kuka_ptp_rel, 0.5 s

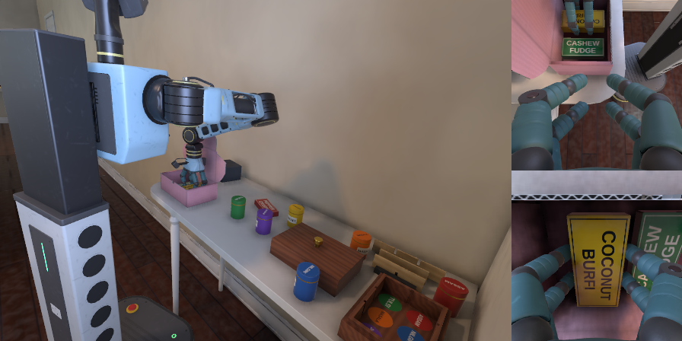R joints 90 23 -116 115 78 -66 23, 337 -38 799, 0 0 -100, 30 95 0, 49, tips 19 -31 131, 19 34 131, -19 34 131, -19 -32 131. L joints 106 74 -120 115 129 -64 8, 371 187 926, -20 -61 -76, -95 31 0, 20, tips 19 18 131, 19 -18 131, -19 -18 131, -19 18 131. Torso joints 672. Base. Camera -398 -661 1217, 86 41 -32, 46 -88 10

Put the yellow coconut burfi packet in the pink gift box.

R: PTP_REL {A1 -0.79, A2 -0.26, A3 -0.88, A4 -0.90, A5 -0.91, A6 0.91, A7 -0.12}
R: GRIP(34.3)
L: PTP_REL {A1 0.11, A2 0.03, A3 0.06, A4 0.02, A5 0.05, A6 -0.13, A7 0.09}
L: GRIP(20.2)
SET_torso({t1 -1.0})
